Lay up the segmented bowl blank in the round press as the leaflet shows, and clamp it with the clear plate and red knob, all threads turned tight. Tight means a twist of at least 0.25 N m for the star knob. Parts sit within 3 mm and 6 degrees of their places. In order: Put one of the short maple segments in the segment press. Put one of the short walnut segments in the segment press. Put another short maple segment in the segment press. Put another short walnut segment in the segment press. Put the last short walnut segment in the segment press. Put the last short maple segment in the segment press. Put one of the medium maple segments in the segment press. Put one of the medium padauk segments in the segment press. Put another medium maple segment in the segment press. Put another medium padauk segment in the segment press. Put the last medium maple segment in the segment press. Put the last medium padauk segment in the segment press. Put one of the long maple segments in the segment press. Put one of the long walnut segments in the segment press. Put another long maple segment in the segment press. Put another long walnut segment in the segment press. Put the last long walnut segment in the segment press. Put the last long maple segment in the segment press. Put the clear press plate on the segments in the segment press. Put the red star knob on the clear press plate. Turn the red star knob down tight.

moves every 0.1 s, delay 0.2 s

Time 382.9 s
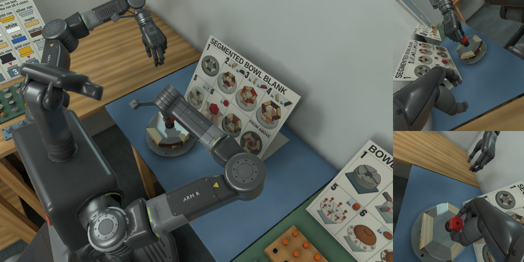C552 R475703421500600500493500600022t515521624i515573625m507544570r491540561l480539555e528659336 L458693489499600501442499581048t515485625i523422626m506421626r490460566l479461560e379661479

Rm500500497r500500497l500500498
hold
Rm500500497r499501498l500501498
hold
hold
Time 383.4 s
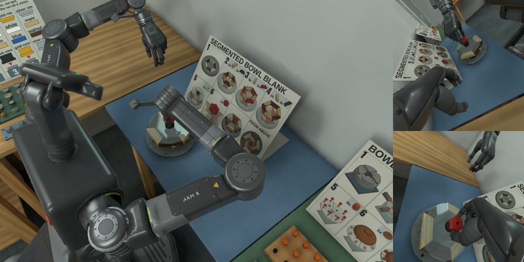C552 R475703421500600500493500600022t515521624i515573625m507544566r491540558l479539553e528659336 L458693489499600501442499581048t515485625i523422626m506421626r490460566l479461560e379661479

Rm500501498r500502499l500501499
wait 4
Rt501509498i501491498m500500501r500500501l500500501
Rt500499500i500501500m500500502
Rt499495500i500505500m500500503r500499502l500499502
Rt494496500i505504500r500499502
Rt487500500i513500500m500500502r500499502l501499502
